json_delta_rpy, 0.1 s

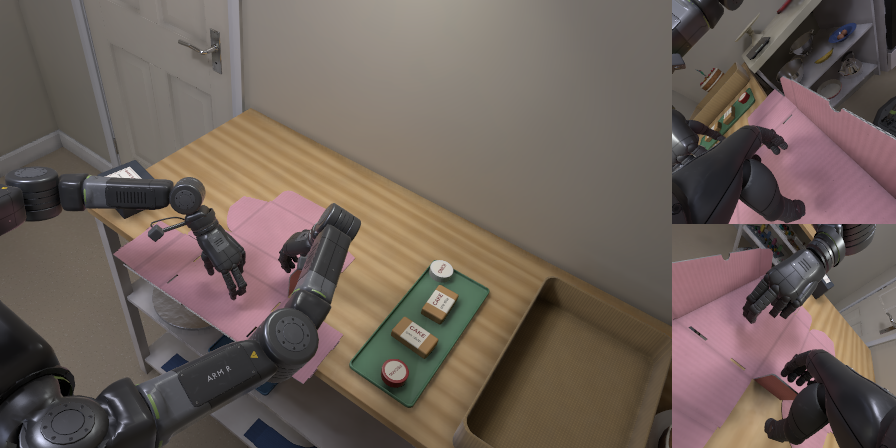R 617 -126 927, 10 -13 -99, -5 99 -14, 62, tips 15 8 124, 21 86 125, 5 85 126, -12 86 122, -28 88 109. L 496 9 901, 6 -1 -100, 11 99 0, 75, tips 15 -2 124, 24 -91 126, 7 -92 125, -10 -40 66, -21 -39 60. Base. Camera -51 -589 1893, 62 36 -70, 58 -81 9

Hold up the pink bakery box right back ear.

{"right": {"position": {"x": -0.7, "y": -0.1, "z": 0.5}}, "left": {"position": {"x": -0.5, "y": 0.0, "z": -9.8}}}
